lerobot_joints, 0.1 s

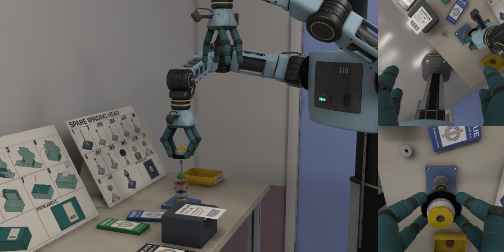R joints 106 42 -114 88 -78 78 -90, 529 -218 172, 0 0 -100, 67 -74 0, 37, tips 19 -26 131, 19 28 131, -19 28 131, -19 -27 131. L joints 129 -16 -103 31 -49 110 -40, 470 -72 458, 0 0 -100, 0 -100 0, 112, tips 19 66 131, 19 -66 131, -19 -66 131, -19 66 131. Torso joints 776. Base. Camera 1129 1090 498, -43 -89 -17, -90 43 -1
{"right_j1.pos": 105.8, "right_j2.pos": 41.6, "right_j3.pos": -113.5, "right_j4.pos": 88.1, "right_j5.pos": -77.8, "right_j6.pos": 77.7, "right_j7.pos": -89.5, "right_grip.pos": 33, "right_thumb_x.pos": 19.1, "right_thumb_y.pos": -25.8, "right_thumb_z.pos": 130.6, "right_index_x.pos": 18.6, "right_index_y.pos": 27.7, "right_index_z.pos": 130.7, "right_middle_x.pos": -18.6, "right_middle_y.pos": 27.7, "right_middle_z.pos": 131.3, "right_ring_x.pos": -18.6, "right_ring_y.pos": -26.7, "right_ring_z.pos": 130.7, "left_j1.pos": 129.4, "left_j2.pos": -16.5, "left_j3.pos": -103.3, "left_j4.pos": 31.2, "left_j5.pos": -49.2, "left_j6.pos": 109.7, "left_j7.pos": -39.5, "left_grip.pos": 100, "left_thumb_x.pos": 18.6, "left_thumb_y.pos": 66.1, "left_thumb_z.pos": 131.0, "left_index_x.pos": 18.6, "left_index_y.pos": -66.1, "left_index_z.pos": 131.0, "left_middle_x.pos": -18.6, "left_middle_y.pos": -66.1, "left_middle_z.pos": 131.0, "left_ring_x.pos": -18.6, "left_ring_y.pos": 66.1, "left_ring_z.pos": 131.0, "t1.pos": 775.6, "forward.pos": 0.0, "left.pos": 0.0, "turn_left.pos": 0.0}

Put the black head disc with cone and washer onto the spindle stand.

{"right_j1.pos": 105.1, "right_j2.pos": 41.4, "right_j3.pos": -113.8, "right_j4.pos": 88.1, "right_j5.pos": -78.3, "right_j6.pos": 76.9, "right_j7.pos": -89.4, "right_grip.pos": 20, "right_thumb_x.pos": 18.9, "right_thumb_y.pos": -13.3, "right_thumb_z.pos": 126.9, "right_index_x.pos": 18.6, "right_index_y.pos": 7.7, "right_index_z.pos": 124.7, "right_middle_x.pos": -18.6, "right_middle_y.pos": 7.7, "right_middle_z.pos": 125.3, "right_ring_x.pos": -18.6, "right_ring_y.pos": -7.1, "right_ring_z.pos": 124.7, "left_j1.pos": 129.4, "left_j2.pos": -16.4, "left_j3.pos": -103.3, "left_j4.pos": 31.3, "left_j5.pos": -49.2, "left_j6.pos": 109.6, "left_j7.pos": -39.5, "left_grip.pos": 100, "left_thumb_x.pos": 18.6, "left_thumb_y.pos": 66.1, "left_thumb_z.pos": 131.0, "left_index_x.pos": 18.6, "left_index_y.pos": -66.1, "left_index_z.pos": 131.0, "left_middle_x.pos": -18.6, "left_middle_y.pos": -66.1, "left_middle_z.pos": 131.0, "left_ring_x.pos": -18.6, "left_ring_y.pos": 66.1, "left_ring_z.pos": 131.0, "t1.pos": 775.6, "forward.pos": 0.1, "left.pos": 0.1, "turn_left.pos": 0.0}
